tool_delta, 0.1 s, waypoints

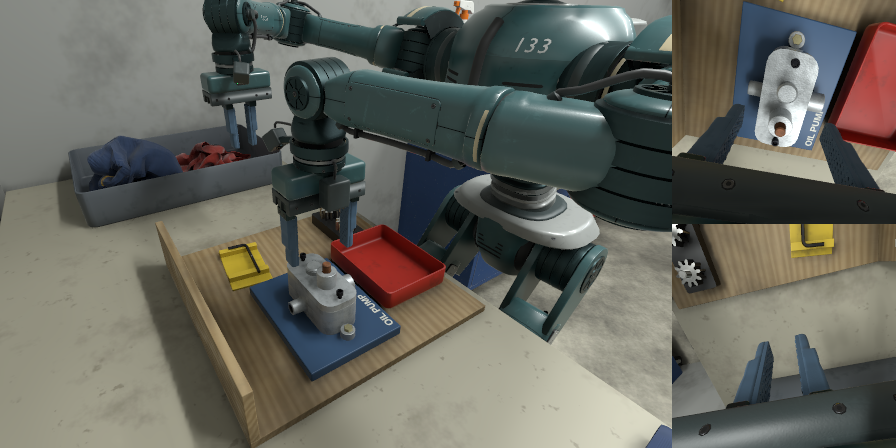R -173 232 699, 0 100 1, -83 1 -55, 24. L -19 295 435, 0 100 0, 83 0 55, 76. Base. Camera 432, 0 51 86, 100 -1 0

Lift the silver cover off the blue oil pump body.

R501500500500500500500 L500500500500500499500 B500500500
